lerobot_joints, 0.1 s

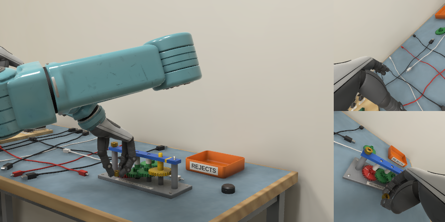R joints 115 31 -109 131 60 -94 126, 455 -129 51, 0 1 -100, 91 -41 0, 8, tips 15 34 124, 24 58 125, 6 56 125. L joints 79 63 -33 129 72 -105 51, 459 292 206, 0 0 -100, -100 0 0, 96, tips 15 12 123, 21 -106 124, 4 -106 125. Torso joints 223. Base. Camera -269 -860 375, 77 61 -17, 62 -78 -1
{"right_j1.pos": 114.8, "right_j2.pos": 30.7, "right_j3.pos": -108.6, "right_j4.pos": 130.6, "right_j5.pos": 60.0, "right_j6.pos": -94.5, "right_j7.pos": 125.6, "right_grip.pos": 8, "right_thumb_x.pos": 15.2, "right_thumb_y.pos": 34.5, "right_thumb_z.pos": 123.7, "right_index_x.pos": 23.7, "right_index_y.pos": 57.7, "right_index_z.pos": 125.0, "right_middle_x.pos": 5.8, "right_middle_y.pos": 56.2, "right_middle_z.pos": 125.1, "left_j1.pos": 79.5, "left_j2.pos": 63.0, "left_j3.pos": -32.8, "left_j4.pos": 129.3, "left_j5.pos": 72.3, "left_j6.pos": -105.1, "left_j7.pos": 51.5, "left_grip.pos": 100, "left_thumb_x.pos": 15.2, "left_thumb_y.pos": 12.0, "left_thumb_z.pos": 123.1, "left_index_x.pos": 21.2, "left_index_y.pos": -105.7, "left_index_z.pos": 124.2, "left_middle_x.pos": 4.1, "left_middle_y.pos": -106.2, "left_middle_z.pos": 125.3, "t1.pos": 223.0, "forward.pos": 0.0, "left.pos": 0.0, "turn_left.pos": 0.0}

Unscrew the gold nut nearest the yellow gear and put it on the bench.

{"right_j1.pos": 111.4, "right_j2.pos": 23.9, "right_j3.pos": -107.8, "right_j4.pos": 124.2, "right_j5.pos": 66.5, "right_j6.pos": -102.5, "right_j7.pos": 141.9, "right_grip.pos": 0, "right_thumb_x.pos": 17.0, "right_thumb_y.pos": 50.9, "right_thumb_z.pos": 117.9, "right_index_x.pos": 21.6, "right_index_y.pos": 47.8, "right_index_z.pos": 121.1, "right_middle_x.pos": 5.6, "right_middle_y.pos": 49.0, "right_middle_z.pos": 121.9, "left_j1.pos": 79.4, "left_j2.pos": 63.0, "left_j3.pos": -32.8, "left_j4.pos": 129.4, "left_j5.pos": 72.4, "left_j6.pos": -105.1, "left_j7.pos": 51.5, "left_grip.pos": 100, "left_thumb_x.pos": 15.2, "left_thumb_y.pos": 12.0, "left_thumb_z.pos": 123.1, "left_index_x.pos": 21.2, "left_index_y.pos": -105.7, "left_index_z.pos": 124.2, "left_middle_x.pos": 4.1, "left_middle_y.pos": -106.2, "left_middle_z.pos": 125.3, "t1.pos": 222.8, "forward.pos": 0.0, "left.pos": 0.0, "turn_left.pos": 0.0}
